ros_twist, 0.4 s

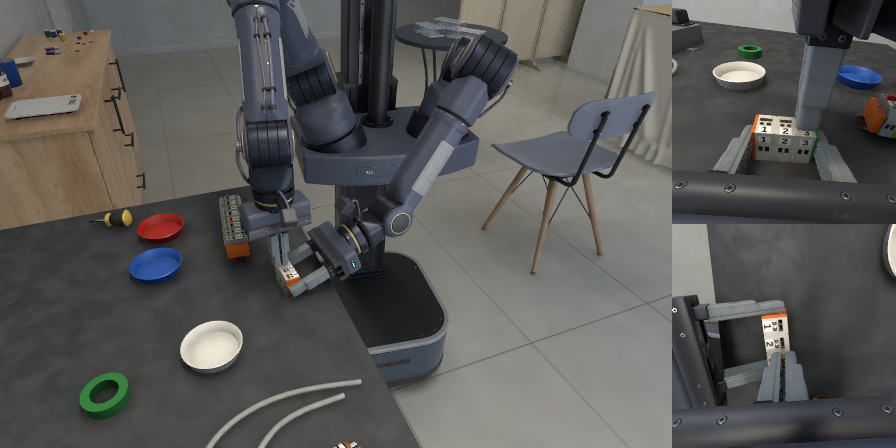R 471 -330 52, 0 0 -100, 26 -97 0, 3. L 487 -317 21, 25 -92 -31, -97 -26 0, 60. Camera 1107 -363 568, -80 17 -57, 21 98 0

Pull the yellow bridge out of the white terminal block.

right_twist: {linear: {x: 0.002, y: -0.001, z: 0.014}, angular: {x: 0.00, y: 0.00, z: 0.00}}
right_gripper: {position: 0.000}
left_twist: {linear: {x: -0.003, y: 0.002, z: -0.010}, angular: {x: 0.00, y: 0.00, z: 0.00}}
left_gripper: {position: 0.050}
